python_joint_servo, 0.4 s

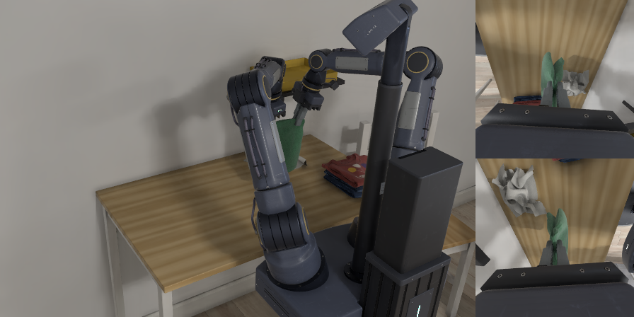R joints 7 17 25 91 -19 66 -68, 487 -153 269, 20 21 -96, -98 4 -20, 7. L joints -31 33 9 78 -24 69 -44, 486 -38 270, 21 -13 -97, 98 3 20, 8. Torso joints 436. Base. Camera -803 867 985, 75 -46 -47, -52 -86 2
right.servo_j([0.117, 0.289, 0.437, 1.580, -0.336, 1.157, -1.180])
right.gripper.move(0.007)
left.servo_j([-0.547, 0.578, 0.161, 1.366, -0.413, 1.201, -0.761])
left.gripper.move(0.008)
torso.move(0.436)
base.move(0.000, 0.000, 0.000)

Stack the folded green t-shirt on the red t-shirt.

right.servo_j([0.117, 0.291, 0.437, 1.578, -0.337, 1.158, -1.179])
right.gripper.move(0.006)
left.servo_j([-0.546, 0.579, 0.161, 1.364, -0.413, 1.202, -0.763])
left.gripper.move(0.006)
base.move(-0.039, -0.105, 0.000)
